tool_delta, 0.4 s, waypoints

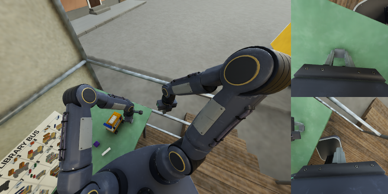R 126 604 348, 0 100 0, 97 0 22, 0. L -120 791 377, 0 100 0, -18 0 -98, 31. Base. Camera 805, 0 79 62, 100 0 0

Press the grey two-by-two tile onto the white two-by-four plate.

R500500500500500500501 L499500487501500499469 B500500500
